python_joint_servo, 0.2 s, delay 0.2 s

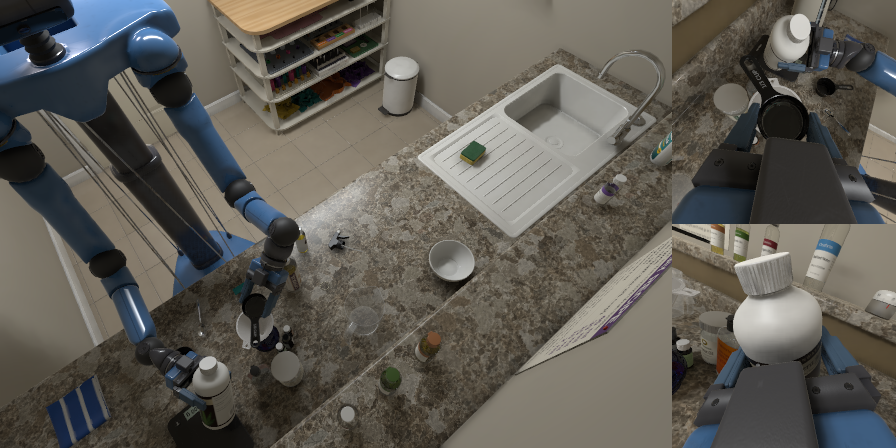R joints 2 23 68 90 -28 -118, 777 -129 167, 89 45 2, 39 -79 48, 89. L joints 2 39 84 47 -98 -53, 682 73 247, 27 -72 -64, -94 -35 1, 67. Torso joints 761. Base. Camera 1105 78 1215, -43 28 -86, 60 80 -4
right.servo_j([0.027, 0.410, 1.182, 1.576, -0.492, -2.062])
right.gripper.move(0.089)
left.servo_j([0.033, 0.673, 1.468, 0.826, -1.715, -0.927])
left.gripper.move(0.067)
torso.move(0.761)
base.move(0.000, 0.000, 0.000)

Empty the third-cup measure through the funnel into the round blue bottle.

right.servo_j([0.027, 0.407, 1.189, 1.578, -0.493, -2.067])
right.gripper.move(0.083)
left.servo_j([0.029, 0.702, 1.397, 0.800, -1.656, -0.948])
left.gripper.move(0.066)
